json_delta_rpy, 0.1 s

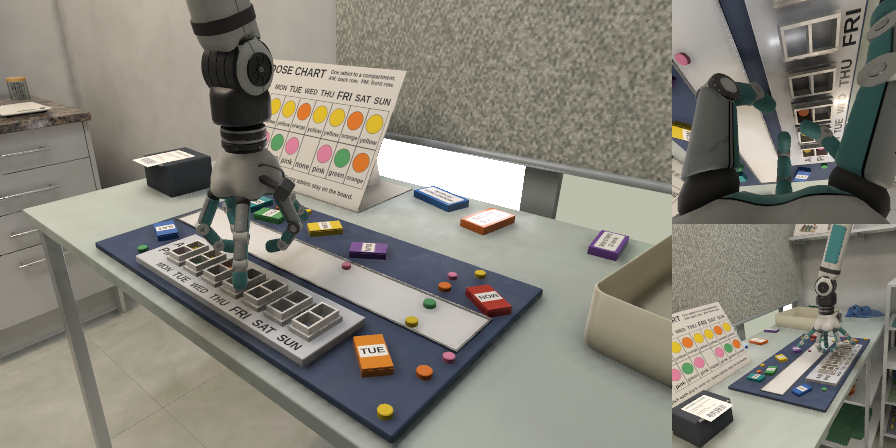R 490 98 65, 0 0 -100, -52 86 0, 40, tips 0 -28 132, 109 -36 132, 17 22 132, -16 22 132, -110 -36 132. Base. Camera 151 -470 383, 61 69 -40, 75 -66 -1

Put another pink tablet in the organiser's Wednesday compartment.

{"arm": {"position": {"x": 19.3, "y": -10.5, "z": 0.5}, "grip": 0.26, "little": {"little_x": -1.0, "little_y": -0.4, "little_z": -0.7}}}
